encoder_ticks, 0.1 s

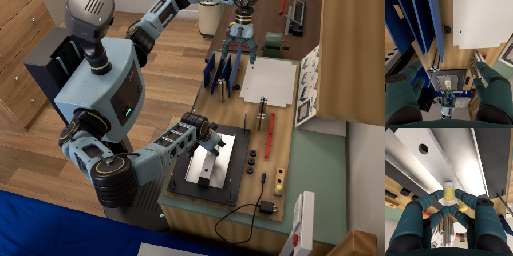R joints 120 36 -121 120 -80 47 108, 425 -35 893, 17 33 -93, -86 51 3, 14, tips 18 -15 131, 19 16 131, -19 6 130, -19 -5 130. L joints 131 73 -119 96 -58 92 19, 444 327 1005, -2 -36 -93, 100 -8 0, 100, tips 19 58 131, 19 -58 131, -19 -58 131, -19 58 131. Torso joints 611. Base. Camera 588 -615 1793, -23 56 -79, 96 27 -9
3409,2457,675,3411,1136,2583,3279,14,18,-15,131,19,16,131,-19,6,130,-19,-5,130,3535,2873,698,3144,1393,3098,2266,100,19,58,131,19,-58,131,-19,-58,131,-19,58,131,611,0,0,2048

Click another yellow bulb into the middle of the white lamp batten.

3408,2452,660,3412,1127,2567,3283,0,18,-4,127,19,-4,122,-19,-9,122,-19,11,122,3534,2874,697,3145,1392,3096,2266,100,19,58,131,19,-58,131,-19,-58,131,-19,58,131,612,0,0,2048
